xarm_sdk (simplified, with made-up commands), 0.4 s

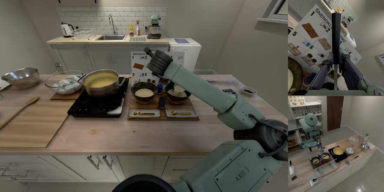R 822 -81 223, 93 -10 -35, 19 -69 70, 12. Base. Head 0 40. Camera 241 0 458, 76 0 -64, 0 -100 0
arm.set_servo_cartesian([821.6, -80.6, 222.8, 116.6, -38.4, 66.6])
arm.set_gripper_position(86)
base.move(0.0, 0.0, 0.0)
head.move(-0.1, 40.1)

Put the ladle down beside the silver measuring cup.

arm.set_servo_cartesian([806.5, -61.0, 206.2, 103.5, -31.4, 74.1])
arm.set_gripper_position(1)
